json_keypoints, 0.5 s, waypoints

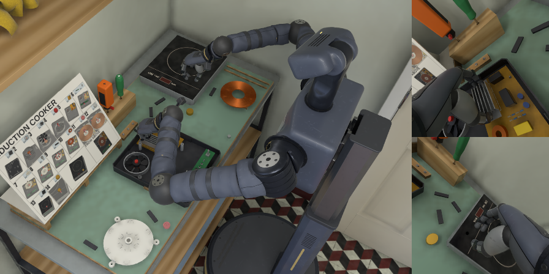R 567 -233 962, 0 0 -100, 99 12 0, 24, tips 15 27 125, 24 66 125, 6 67 125, -10 40 66, -21 39 60. L 572 59 873, -7 2 -100, -100 -5 6, 61, tips 15 -8 124, 24 -84 125, 7 -84 125, -10 -43 56, -22 -41 51. Base. Camera -16 934 2253, 24 -57 -79, -87 -48 8
{"right": {"points": [567.1, -232.4, 1082.3, 545.2, -235.3, 962.3, 589.2, -229.8, 962.3], "thumb": [14.9, 27.1, 124.7], "index": [23.7, 66.0, 125.2], "middle": [6.4, 66.9, 125.3], "ring": [-9.9, 40.4, 66.1], "little": [-21.4, 38.7, 59.7]}, "left": {"points": [579.7, 56.8, 992.3, 531.6, 57.1, 875.2, 612.2, 61.3, 870.0], "thumb": [14.5, -7.8, 124.2], "index": [23.9, -83.5, 125.4], "middle": [6.7, -83.8, 125.1], "ring": [-9.8, -42.9, 56.2], "little": [-21.7, -41.4, 51.1]}, "base": [0.0, 0.0, 0.000]}

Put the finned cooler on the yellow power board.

{"right": {"points": [567.4, -232.2, 1082.0, 545.6, -235.2, 962.0, 589.3, -229.7, 962.1], "thumb": [15.0, 26.9, 124.7], "index": [23.6, 66.1, 125.2], "middle": [6.8, 67.0, 125.3], "ring": [-10.0, 40.2, 65.5], "little": [-21.2, 38.6, 59.8]}, "left": {"points": [580.8, 57.1, 989.7, 539.6, 58.2, 872.2, 605.4, 61.6, 867.7], "thumb": [15.5, -26.9, 122.9], "index": [22.9, -73.5, 124.8], "middle": [6.3, -75.9, 124.3], "ring": [-10.0, -42.8, 55.9], "little": [-21.0, -40.5, 51.7]}, "base": [0.1, 0.0, 0.000]}
